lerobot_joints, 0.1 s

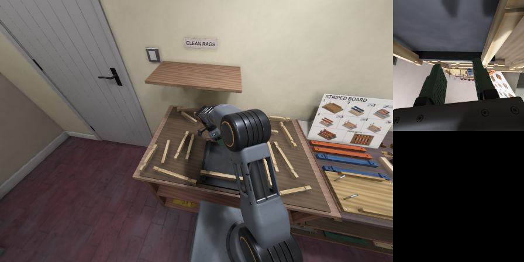R joints -28 41 88 -29 81 126, 489 126 930, -14 -62 -77, 98 2 -19, 42. Torso joints 480. Base. Camera 17 182 1506, 66 13 -74, 20 -98 0
{"j1.pos": -28.1, "j2.pos": 40.6, "j3.pos": 88.4, "j4.pos": -29.5, "j5.pos": 80.6, "j6.pos": 125.8, "grip.pos": 44, "t1.pos": 480.0, "forward.pos": 0.0, "left.pos": 0.0, "turn_left.pos": 0.0}

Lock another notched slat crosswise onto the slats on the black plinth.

{"j1.pos": -25.1, "j2.pos": 48.6, "j3.pos": 75.9, "j4.pos": -30.6, "j5.pos": 81.0, "j6.pos": 120.1, "grip.pos": 44, "t1.pos": 480.0, "forward.pos": 0.2, "left.pos": 0.0, "turn_left.pos": 0.0}
